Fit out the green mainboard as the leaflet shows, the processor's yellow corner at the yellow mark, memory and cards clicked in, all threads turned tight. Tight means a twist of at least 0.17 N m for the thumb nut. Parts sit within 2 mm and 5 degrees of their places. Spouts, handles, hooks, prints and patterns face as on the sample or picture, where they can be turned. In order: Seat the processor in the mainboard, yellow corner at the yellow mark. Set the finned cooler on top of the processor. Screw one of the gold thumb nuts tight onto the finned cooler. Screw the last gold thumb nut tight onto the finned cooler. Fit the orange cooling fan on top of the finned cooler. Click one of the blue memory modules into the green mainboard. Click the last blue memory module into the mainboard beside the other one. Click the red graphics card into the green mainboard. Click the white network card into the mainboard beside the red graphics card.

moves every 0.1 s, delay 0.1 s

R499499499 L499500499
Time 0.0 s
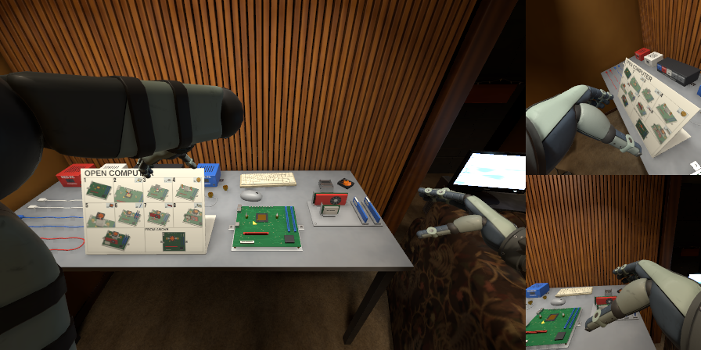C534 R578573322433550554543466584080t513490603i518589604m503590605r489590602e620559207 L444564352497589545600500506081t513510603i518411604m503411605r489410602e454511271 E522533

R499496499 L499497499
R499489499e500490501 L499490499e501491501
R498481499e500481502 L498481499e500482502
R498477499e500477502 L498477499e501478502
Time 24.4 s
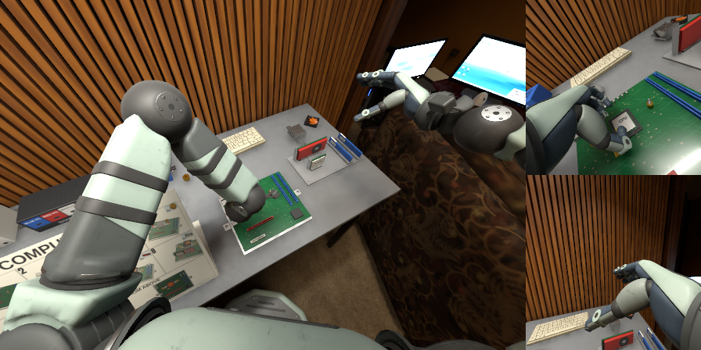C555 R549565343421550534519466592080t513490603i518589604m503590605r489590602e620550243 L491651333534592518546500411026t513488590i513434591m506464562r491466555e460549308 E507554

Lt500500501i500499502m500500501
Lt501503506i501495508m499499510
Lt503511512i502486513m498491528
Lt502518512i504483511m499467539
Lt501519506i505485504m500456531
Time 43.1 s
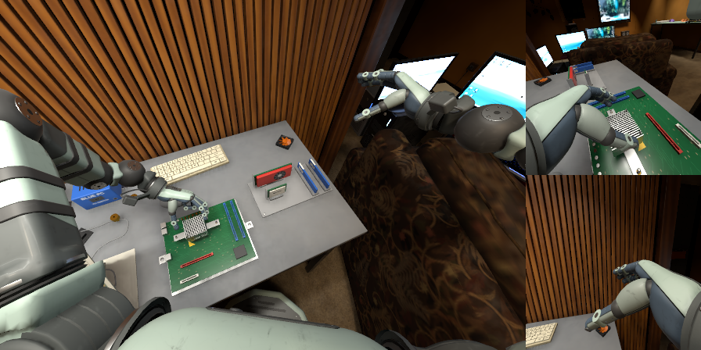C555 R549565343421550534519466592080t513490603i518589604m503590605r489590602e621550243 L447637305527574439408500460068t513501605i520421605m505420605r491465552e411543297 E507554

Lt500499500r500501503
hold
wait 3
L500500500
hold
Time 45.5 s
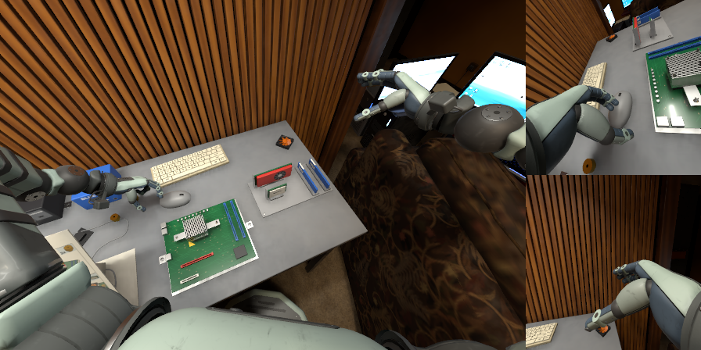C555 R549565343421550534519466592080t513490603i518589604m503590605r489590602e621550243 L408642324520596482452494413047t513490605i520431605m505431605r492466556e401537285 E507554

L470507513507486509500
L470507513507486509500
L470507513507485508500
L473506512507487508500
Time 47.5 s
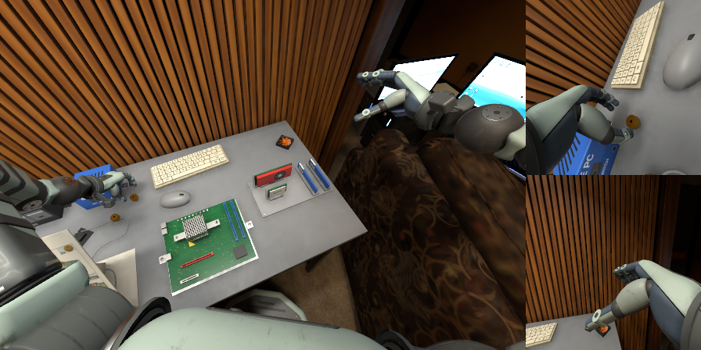C555 R549565343421550534519466592080t513490603i518589604m503590605r489590602e621550243 L384650336501600504488504401040t513487605i520434605m505434605r492466556e396543285 E507554

L499515500t500496500i500505500m500505500
L500515500t500496500i500505500m500505500
L500511499t500496500i500505500m500505500
L500506499t500496500i500505500m500505500e496507499
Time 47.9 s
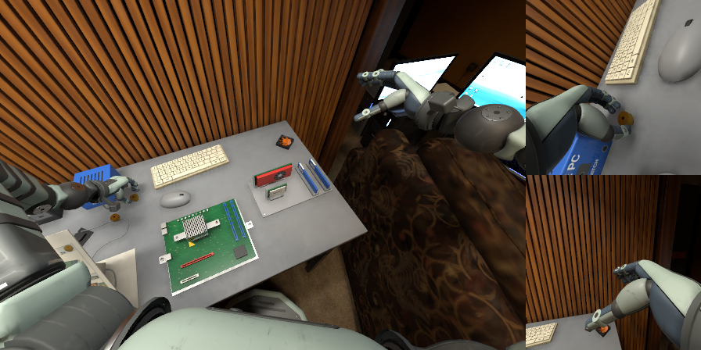C555 R549565343421550534519466592080t513490603i518589604m503590605r489590602e621550243 L384657336501600504488504401029t513482605i520441605m505440605r492466556e395549286 E507554

L501502499t500495500i500505500m500505500
L501500499t500495500i500505500m500505500
Lt500495500i500506500m500505500
L500500499500500501500t500500499i500501500m500505500
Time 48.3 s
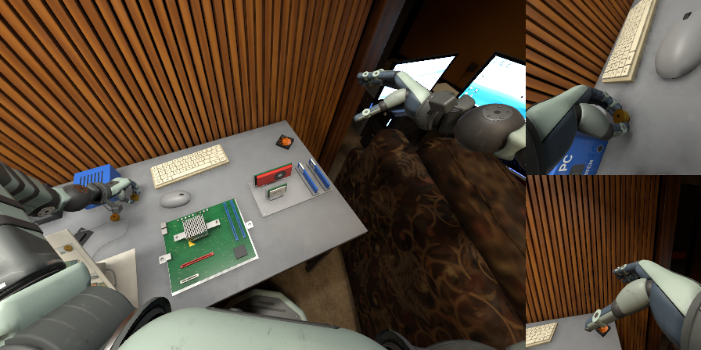C555 R549565343421550534519466592080t513490603i518589604m503590605r489590602e621550243 L384658336501600505488505401020t513478605i520445606m505446605r492466556e394550286 E507554

Lm500505500
Lt501491498i499505498m500502499r500500499
Lt501484497i499509498m500503498r500500497
Lt501484497
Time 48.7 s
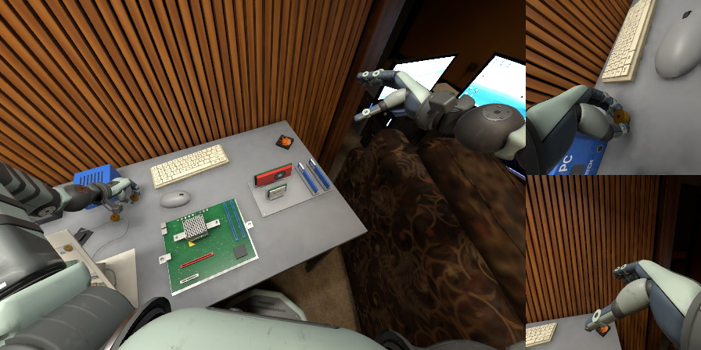C555 R549565343421550534519466592080t513490603i518589604m503590605r489590602e621550243 L384658336500600504488504401018t513478604i520446606m505449605r492466555e394550286 E507554

Li498509498m500504498r500500498
Lt502488497r500500498
Li498510497r500500498
Lr500500498
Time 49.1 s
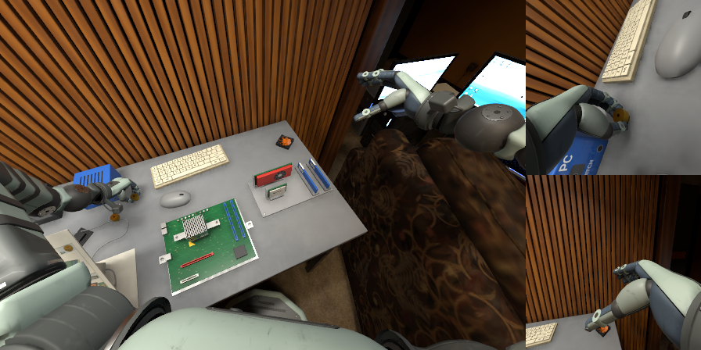C555 R549565343421550534519466592080t513490603i518589604m503590605r489590602e621550243 L384658336500600504488504401016t512476605i520446606m505449605r492466552e394550286 E507554

hold
Lt503488497r500500498
hold
L500499499
L500497499r500499498
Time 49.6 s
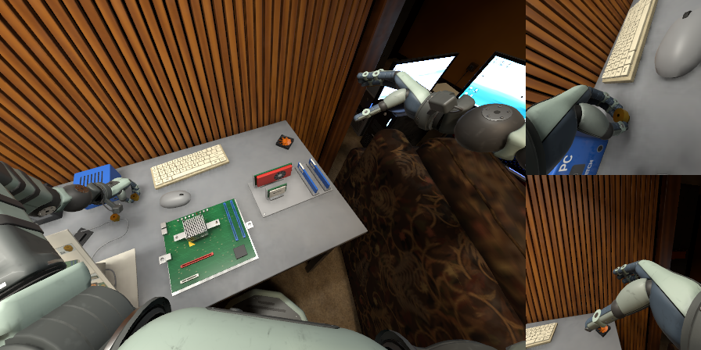C555 R549565343421550534519466592080t513490603i518589604m503590605r489590602e621550243 L384658336500600504488504401016t512476605i521446606m505449605r492466549e394550286 E507554

L501494499
L504490499
L508486500
L516481500r500499499
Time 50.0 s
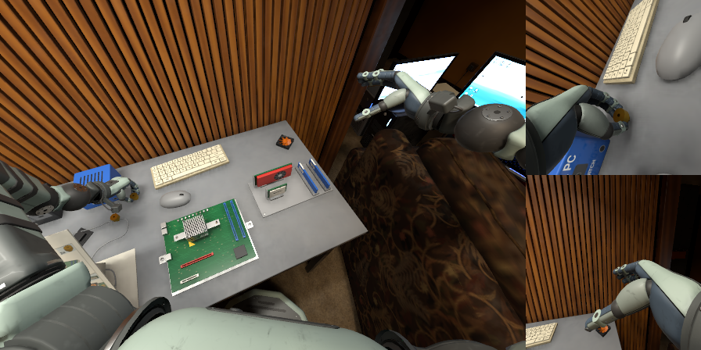C555 R549565343421550534519466592080t513490603i518589604m503590605r489590602e621550243 L385655336500600504488504401016t512476605i521446606m505449605r492465547e396546286 E507554

L524477500
L533476501
L540477501
L544479501
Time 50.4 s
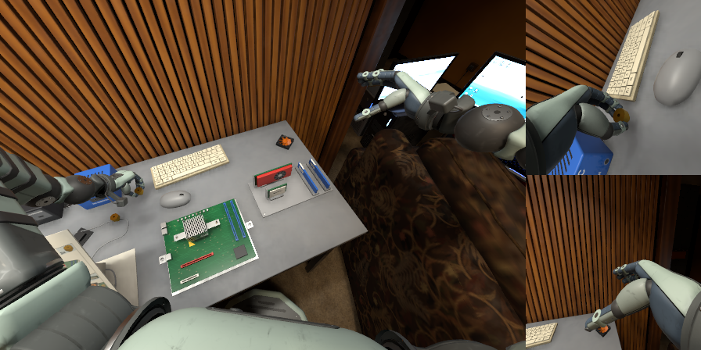C555 R549565343421550534519466592080t513490603i518589604m503590605r489590602e621550243 L397646337500600505489505401016t512476605i521446606m505449605r492464547e404535287 E507554

L546482501
L547485501
L547487501t504487496
L547488501
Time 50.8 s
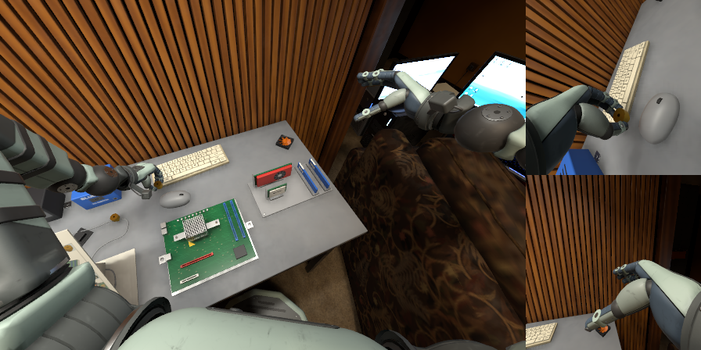C555 R549565343421550534519466592080t513490603i518589604m503590605r489590602e621550243 L417639338500600505489505401016t512476605i521446606m505449605r492464547e418526289 E507554

L546488501500501500500
L540490501
L533492500t502487497m500503499
L523494500
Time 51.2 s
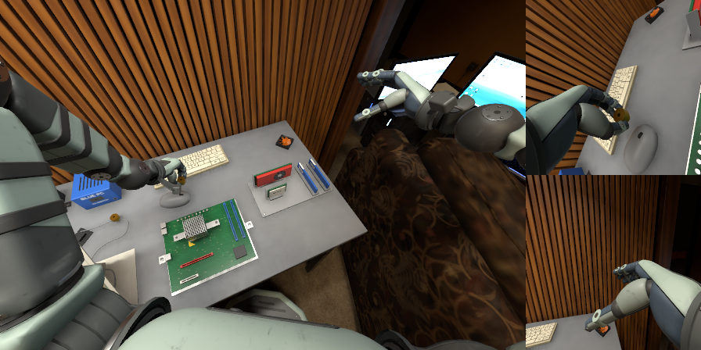C555 R549565343421550534519466592080t513490603i518589604m503590605r489590602e620550243 L435634339500600505488505401016t513476605i521446606m505449605r492464547e432521290 E507554

L513496500
L505498500
hold
hold
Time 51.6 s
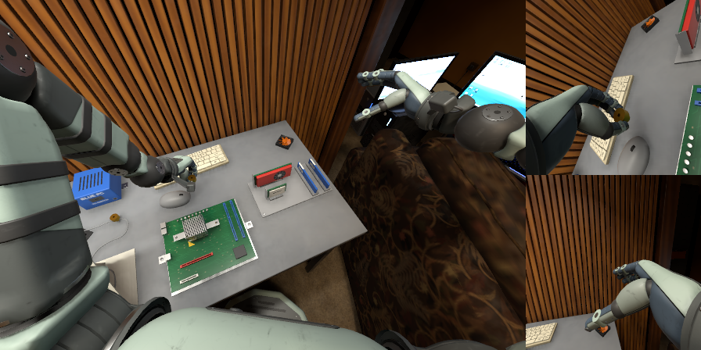C555 R549565343421550534519466592080t513490603i518589604m503590605r489590602e620550243 L441633339500600504488504401016t513476605i521446606m506449605r492464547e436520290 E507554

hold
hold
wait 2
L498500499
hold
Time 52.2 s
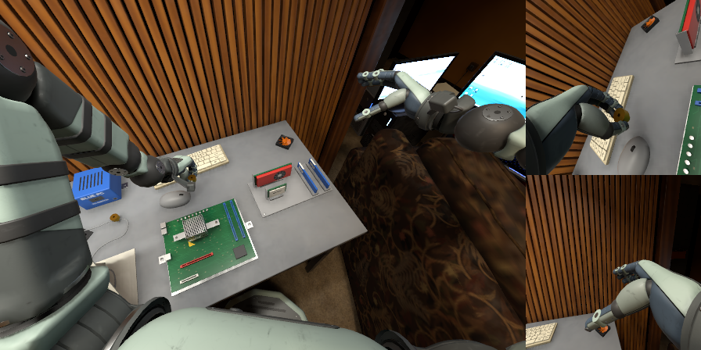C555 R549565343421550534519466592080t513490603i518589604m503590605r489590602e620550243 L441633339500600504488504401016t513476605i521446606m506449605r492464547e435520290 E507554

L499499499
hold
hold
B500498503
B499494513
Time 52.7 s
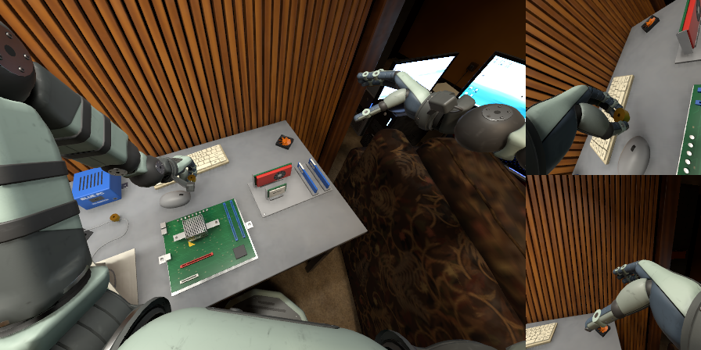C555 R549565343421550534519466592080t513490603i518589604m503590605r489590602e621550243 L441633339500600504488504401016t513476605i521446606m506449605r492464547e435520290 E507554

B499489528
B498483542
B498477553
B498473562
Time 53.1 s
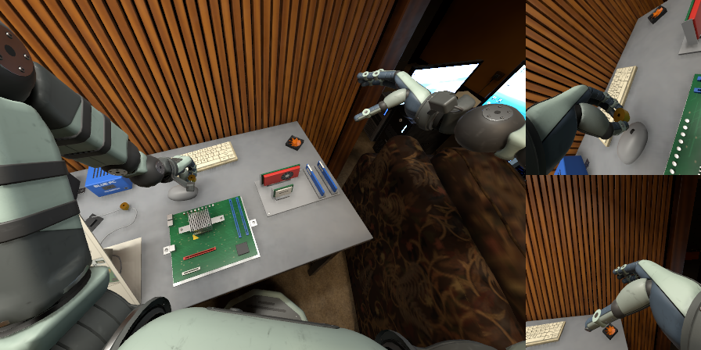C555 R549565343421551534519466592080t513490603i518589604m503590605r489590602e621550243 L441633339500600504488504401016t513476605i521446606m506449605r492464547e436520290 E507554

B498472569
B498471572
B498470571
B498472567
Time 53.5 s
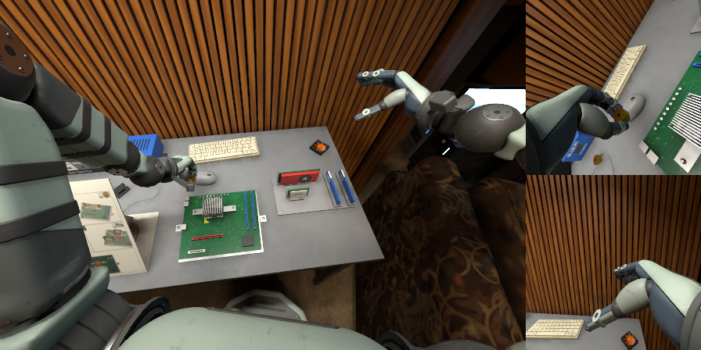C555 R549565343421550534519466592080t513490603i518589604m503590605r489590602e621550243 L441633339500600504488504401016t513476605i521446606m506449605r492464547e435520290 E507554

B498475561
B498479552
B498483540
B499489527
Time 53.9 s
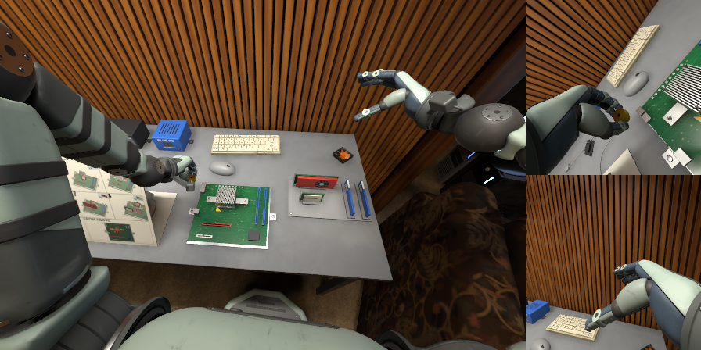C555 R549565343421550534519466592080t513490603i518589604m503590605r489590602e620550243 L440633339500600505488504401016t513476605i521446606m506449605r492464547e435520290 E507554

B499495512
hold
hold
hold
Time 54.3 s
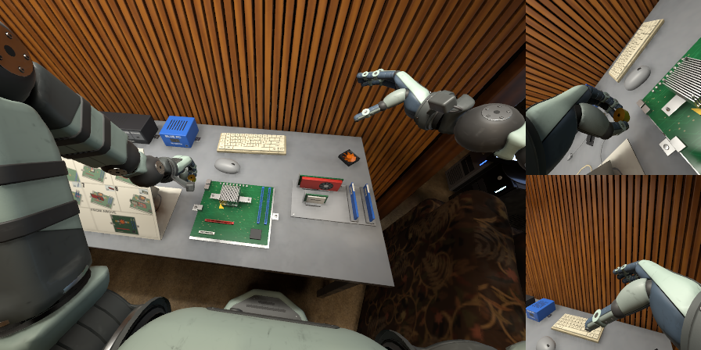C555 R549565343421550534519466592080t513490603i518589604m503590605r489590602e620550243 L441633339500600504488504401016t513476605i521446606m506449605r492464547e435520290 E507554

hold
hold
L501500498500498500500
L503502498500496500500
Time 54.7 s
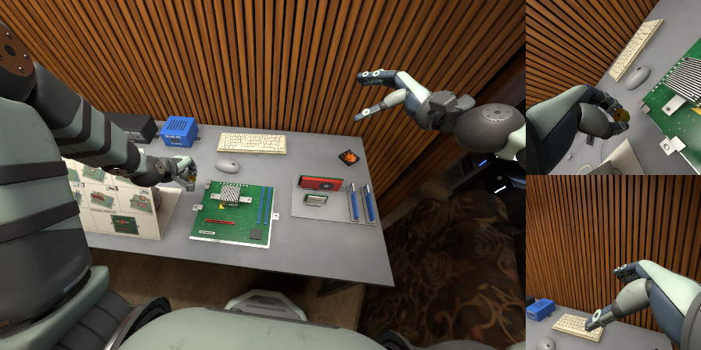C555 R549565343421550534519466592080t513490603i518589604m503590605r489590602e620550243 L441633339500600505489504401016t513476605i521446606m506449605r492464547e436520290 E507554

L506504497500493500500
L510506496500490500500
L513507495500487500500
L515508495500484500500
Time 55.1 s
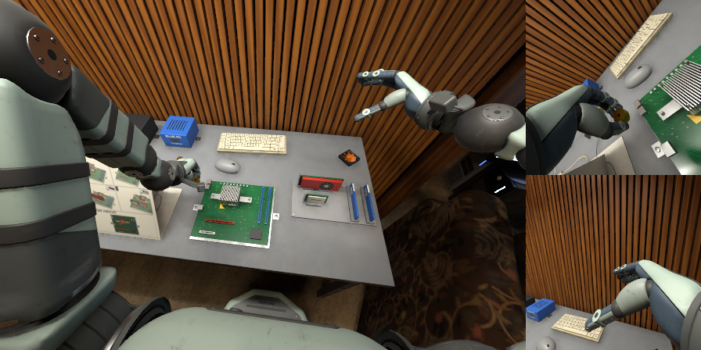C555 R549565343421550534519466592080t513490603i518589604m503590605r489590602e621550243 L445636338499600504504504400016t513476605i521446606m506449605r492464547e447521292 E507554

L516509494500483500500
L516509494500483500500
L515510494500484500500e535514502
L512511495501486500500e521514505
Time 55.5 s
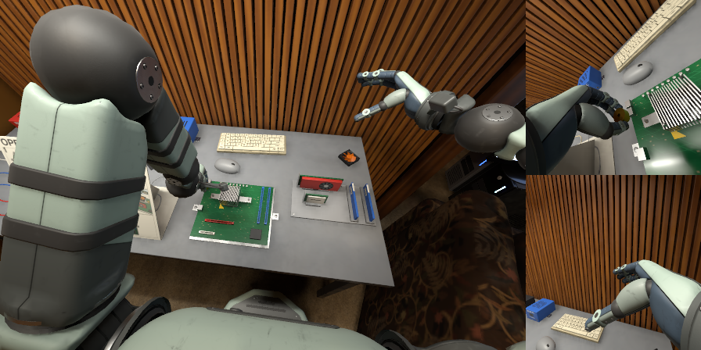C555 R549565343421550534519466592080t513490603i518589604m503590605r489590602e620550243 L452640336498600503528504404016t513476605i521446606m506449605r492464547e465526293 E507554

L509511497501489500500e512513507
L506510497500492500500i498511496m499502499e507512507
L502508498e500509506
L500505499e496506506
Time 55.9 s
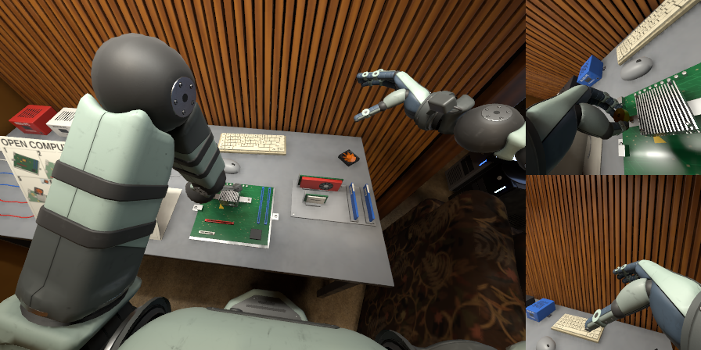C555 R549565343421550534519466592080t513490603i518589604m503590605r489590602e620550243 L455645335497600504539504408016t513476605i521447606m505449605r492464547e468531296 E507554

L499503499
hold
hold
hold
L499499499500499499500
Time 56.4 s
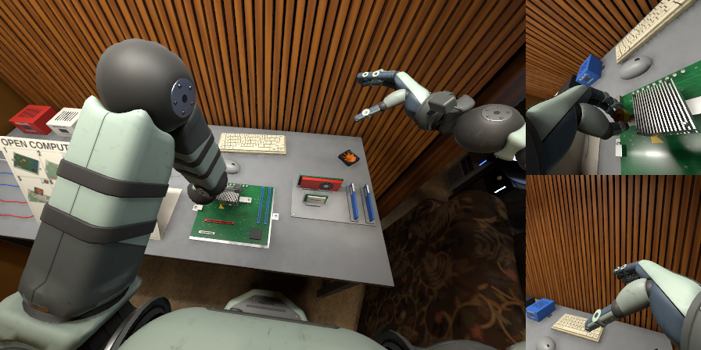C555 R549565343421550534519466592080t513490603i518589604m503590605r489590602e620550243 L455646335497600504539504408016t512476605i521447606m505449605r492464547e468532297 E507554

L497499499
L497500499500500499500
L497502499
L498504499
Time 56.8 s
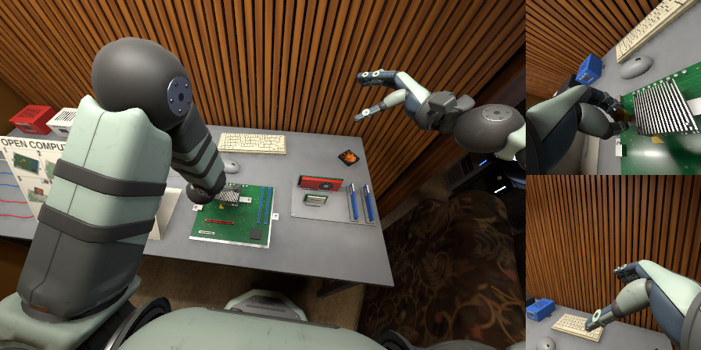C555 R549565343421550534519466592080t513490603i518589604m503590605r489590602e620550243 L455646335498600503540504408016t512476605i521447606m505449605r492464547e467532297 E507554

L499505499
L499505499
L499504499
L499502499500500499500
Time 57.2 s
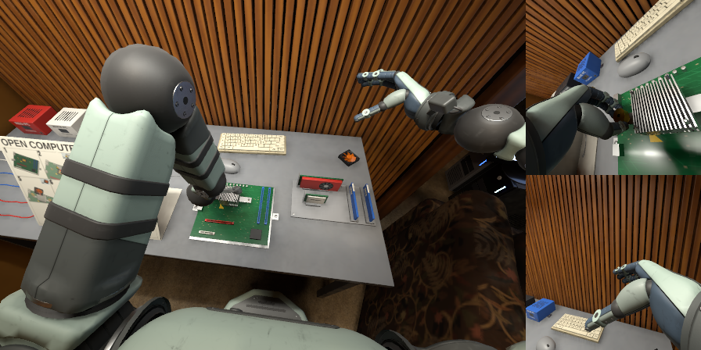C555 R549565343421550534519466592080t513490603i518589604m503590605r489590602e620550243 L454648334498600503540504408016t512476605i521446606m505449605r492464547e467534298 E507554

hold
hold
L500501499500514500500
L500501499499529500500
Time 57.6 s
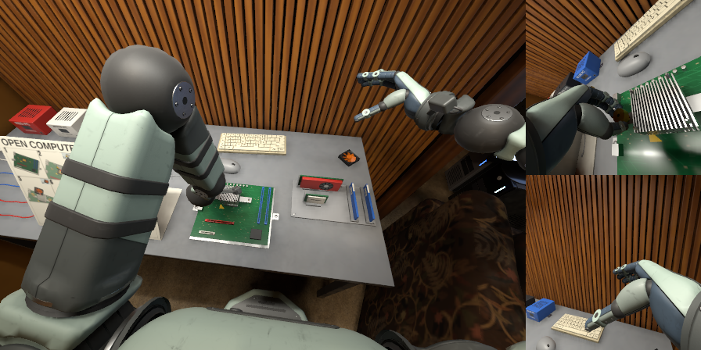C555 R549565343421550535519466592080t513490603i518589604m503590605r489590602e620550243 L454649335499600503532503405016t512476605i521446606m504449605r492464547e464534299 E507554

L500501499499535500500t504486496i498512496m501503499e458496506
L500501499500533499500t504484495i497513496m501504499e469499504
L500500499501520499500t505483494i497514495
L501500499501507500500
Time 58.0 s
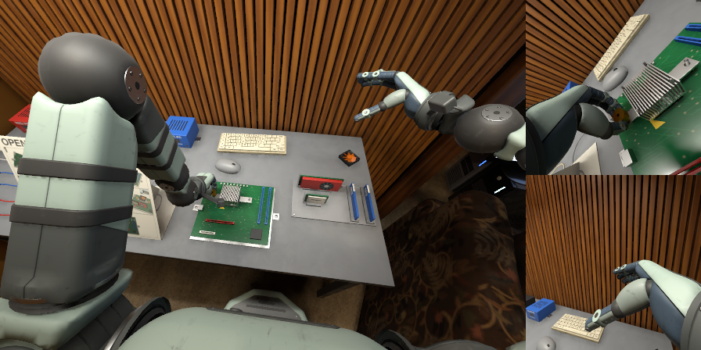C555 R549565343421550534519466592080t513490603i518589604m503590605r489590602e621550243 L455648335501600504490504401016t513476605i520446606m505449605r492464547e452532301 E507554

Lt503483494
hold
Lt502487497i499510497m500503499
L501500499499500499500t501495499i500503499m500501499
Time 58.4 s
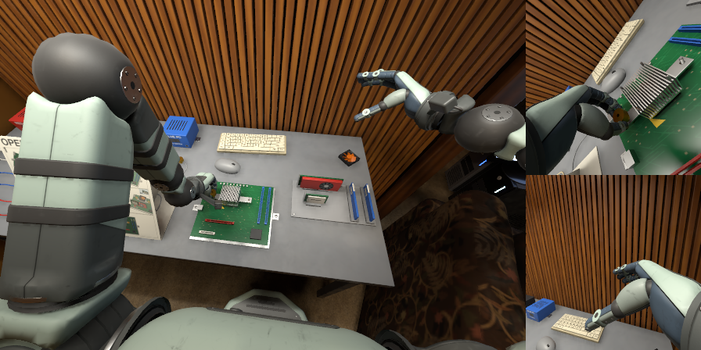C555 R549565343421550534519466592080t513490603i518589604m503590605r489590602e621550243 L455648335500600504489504401016t512476604i520446606m505449605r492464547e451532301 E507554

L501499499t501500500i500499500m500499500
L501499499499500500500t501500500
L501499499t501501500i499499500m500499500
Lm500499500
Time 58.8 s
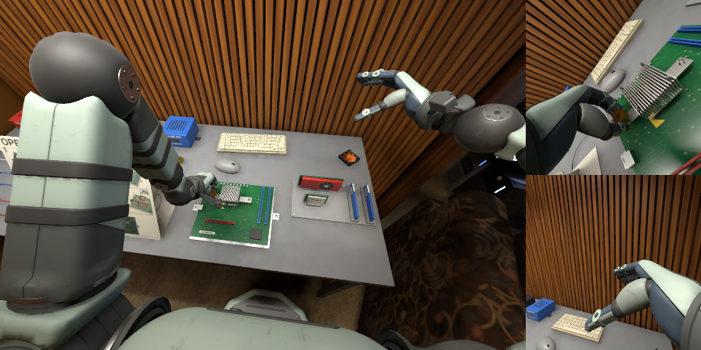C555 R549565343421550534519466592080t513490603i518589604m503590605r489590602e620550243 L455648335501600503489503401020t512478605i520445606m505447605r492464547e451532300 E507554

Lt501503500i500497500m500497500
Lm500497500
L498499499
L493500500t500500499
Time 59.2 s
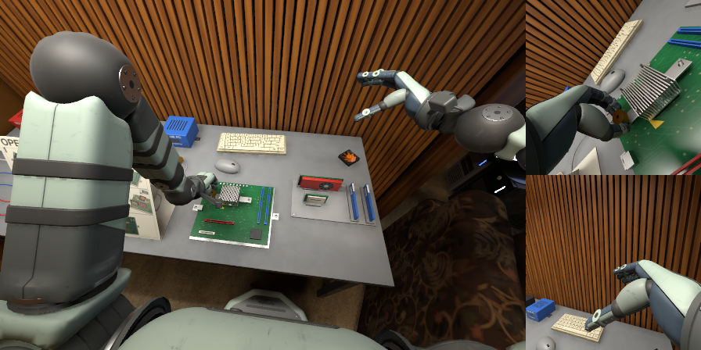C555 R549565343421550534519466592080t513490603i518589604m503590605r489590602e620550243 L455648335501600503489503401025t513481605i520442606m505444605r492464547e451532300 E507554

L488500499t500499500m500498500r500501503
L486500494r500501504
L487500490t500499500r500500506
L500500491i500501499r500501505
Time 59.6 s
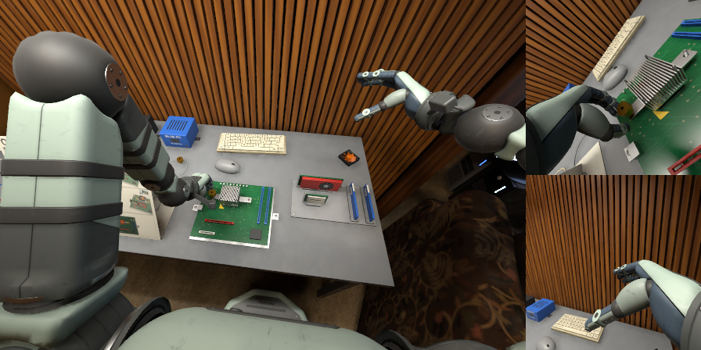C555 R549565343421550534519466592080t513490603i518589604m503590605r489590602e620550243 L450648333501600503489503401026t513480605i520441606m505442605r492465551e445532301 E507554

L513499492
L522499491i500503499
L526499491i501507499
L519500505i500511498
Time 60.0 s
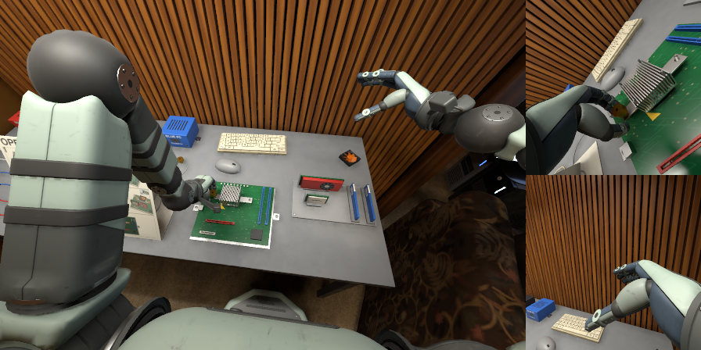C555 R549565343421551534519466592080t513490603i518589604m503590605r489590602e621550242 L457648331500600503489503401030t513479604i520438606m505435607r492466554e454531299 E507554

L508500521i500508499m501509498
L495499521i500501500m500507498
L485500511i500498501m500502500r500500501
L477500506t498497500m500499500
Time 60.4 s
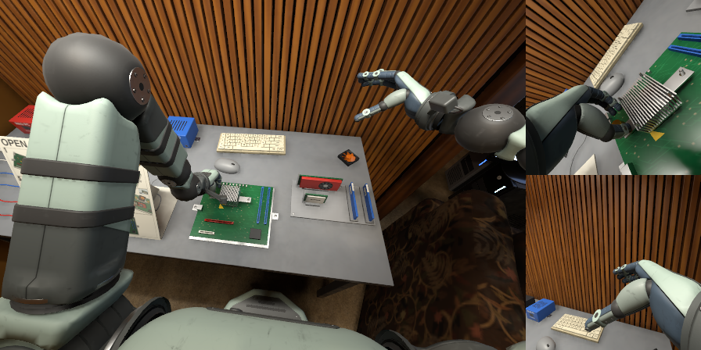C555 R549565343421550535519466592080t513490603i518589604m503590605r489590602e620550244 L456648338501600502489502401027t519484605i520444605m505444605r492466554e451532301 E507554

L474500503t492494499
L478500491t490490499
L490500479t492488498
L505500479t499498500
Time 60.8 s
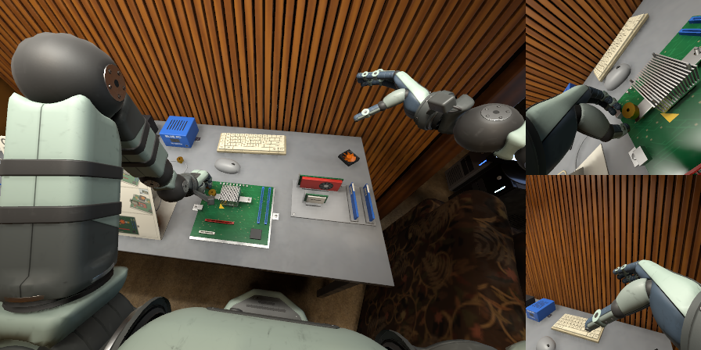C555 R549565343421551534519466592080t513490603i518589604m503590605r489590602e621550243 L450648334501600503489503401022t511478604i520443605m505442605r492466555e445532300 E507554

L517499488t501501500
L523499491
L525500491
L518500505i501510499
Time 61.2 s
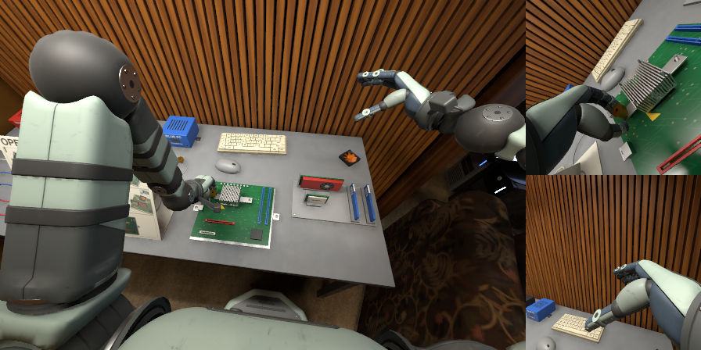C555 R549565343421551534519466592080t513490603i518589604m503590605r489590602e621550242 L457648331500600503489504401029t512478604i520438606m505435607r492466555e454531299 E507554

L508499521i500507498m501509498
L495499521i500501500m500507499
L485500511m500502500
L477500506t498497500m500499501e485502503
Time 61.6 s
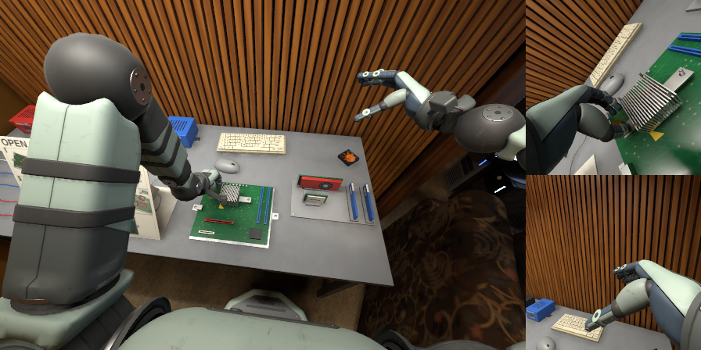C555 R549565343421550535519466592080t513490603i518589604m503590605r489590602e620550244 L456648338501600502489502401027t519483605i520443605m505444605r492466555e452532301 E507554

L473501503t493495500m500498500
L477501492t490491499m500499500
L490500479t493489498
L505499479t499497499r500500501
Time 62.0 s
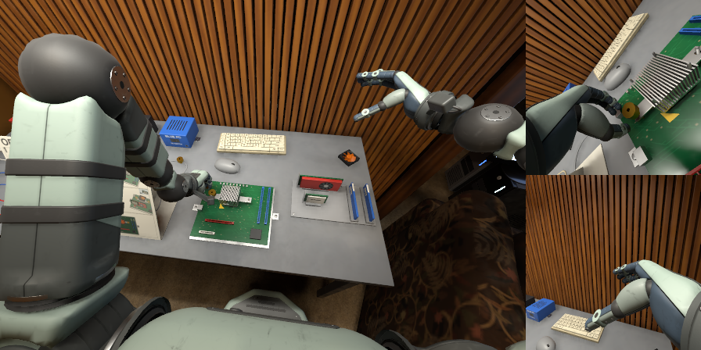C555 R549565343421551534519466592080t513490603i518589604m503590605r489590602e621550243 L450649334501600503489503401023t512478604i520443606m505442605r492466555e447532300 E507554

L517499488t501501500
L523499491
L526500491i501505499
L518500505i500509498
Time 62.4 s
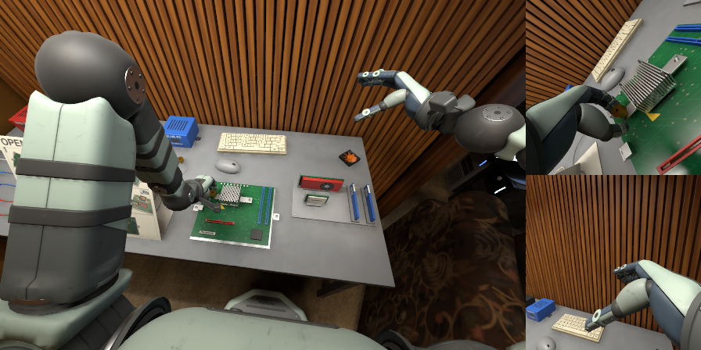C555 R549565343421551534519466592080t513490603i518589604m503590605r489590602e621550242 L457648331500600503489504401029t512479604i520439606m505435607r492466556e455531299 E507554

L507500520i500506498m501508498
L494499521i500501500m500506498
L484500512m500501499
L478500507i500499501m500500501
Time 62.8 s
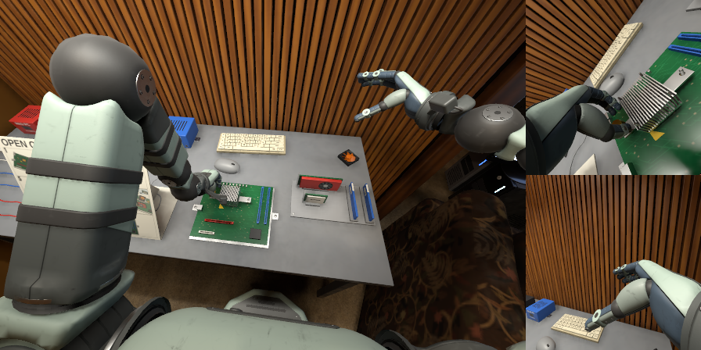C555 R549565343421550535519466592080t513490603i518589604m503590605r489590602e620550244 L456648338501600502489502401028t519484605i520443605m505443605r492466556e453532301 E507554

L474500503t493494499
L477500491t490490499
L489500479t492488499
L505499479t499497500
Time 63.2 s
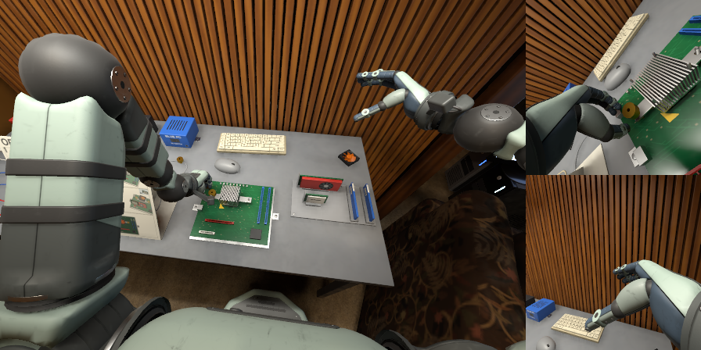C555 R549565343421551534519466592080t513490603i518589604m503590605r489590602e621550243 L449649334501600503489503401023t511478604i520443606m505443606r492466556e447532301 E507554

L517499488t501501500m500500499
L523499491
L526500491i501505499
L518500505i500510498
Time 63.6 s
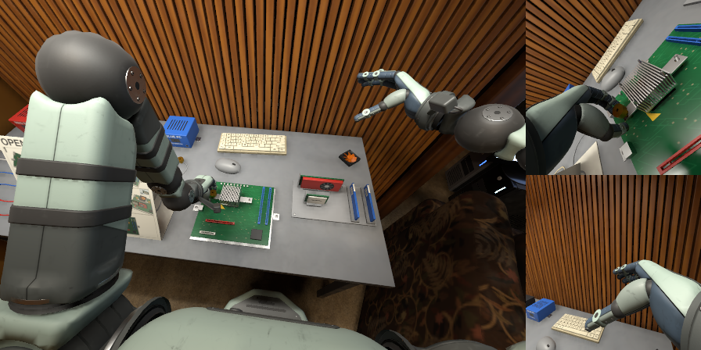C555 R549565343421551534519466592080t513490603i518589604m503590605r489590602e621550242 L457648331500600504489504401029t512479604i520439606m505435607r492466556e456531299 E507554

L508500520m501508498
L495499521i500501500m500506499
L484500511i500499500m500501500
L477500506
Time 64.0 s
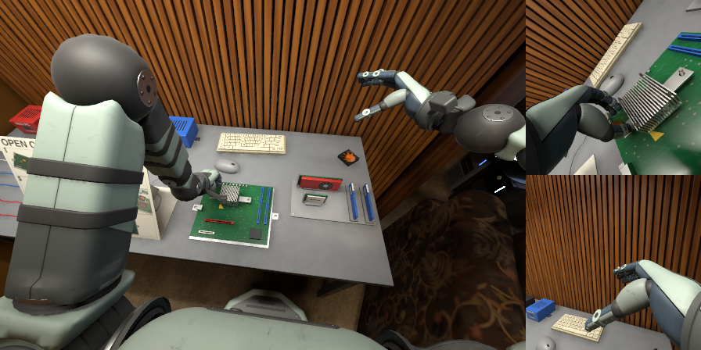C555 R549565343421550535519466592080t513490603i518589604m503590605r489590602e620550244 L456648338501600502489502401028t518484605i520443605m505443605r492466556e453532301 E507554

L473500503t494494499i500499500
L478500492t490490499
L490500479t494490498
L505499479t499498500
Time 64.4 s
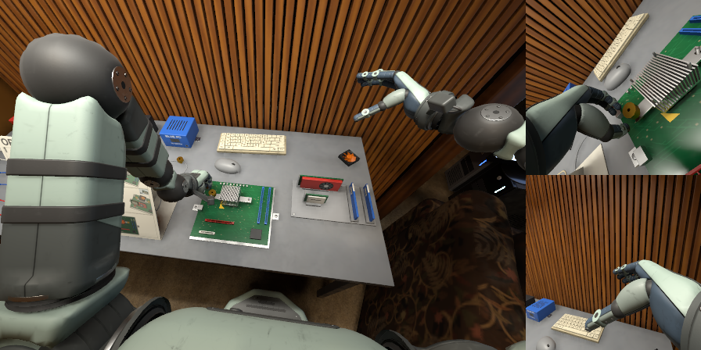C555 R549565343421551534519466592080t513490603i518589604m503590605r489590602e621550243 L450649334501600503489503401023t511478604i520443605m506443605r492466556e447532301 E507554

L517499488t501501500
L523500491t502502501
L525500491
L518500505i501510499
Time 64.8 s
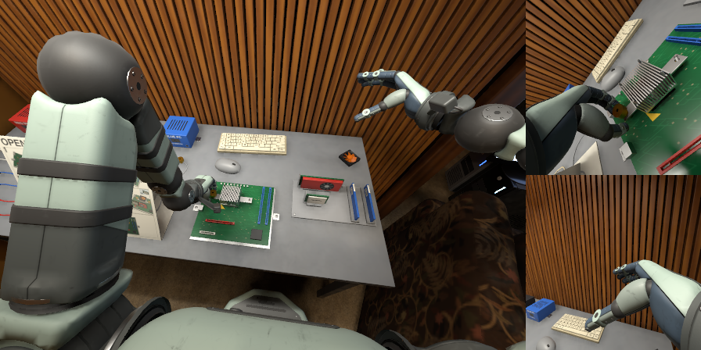C555 R549565343421551534519466592080t513490603i518589604m503590605r489590602e621550242 L457648331500600504489504401030t512479605i520438606m505435607r492466556e456531299 E507554

L508500520i500507499m501508498
L495499521i500501500m500506499
L485500511m500501500
L477500506t498496499
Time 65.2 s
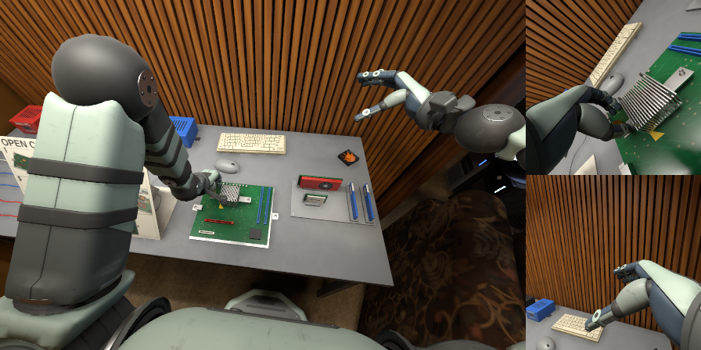C555 R549565343421550535519466592080t513490603i518589604m503590605r489590602e620550244 L456648338501600502489502401028t518484605i520444605m506443605r492466556e453532301 E507554

L473500503
L478500492t490490498i500499500
L490500479t493489498e495499499
L505500479t499497500
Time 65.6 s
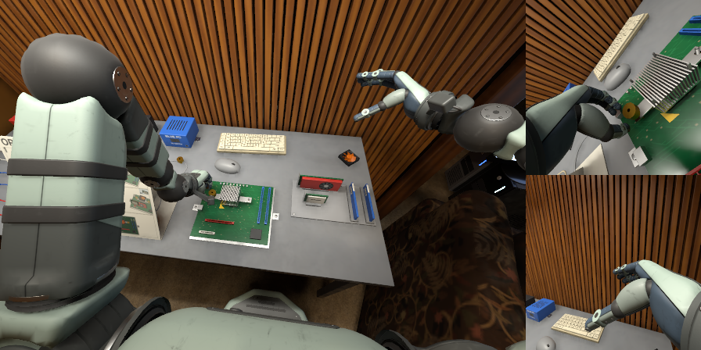C555 R549565343421551534519466592080t513490603i518589604m503590605r489590602e621550243 L450648334501600503489503401022t511478604i520442605m506443605r492466556e448532301 E507554

L517499488t501501500
L523499491t502502501
L525500491i501506499
L518500505i500510499
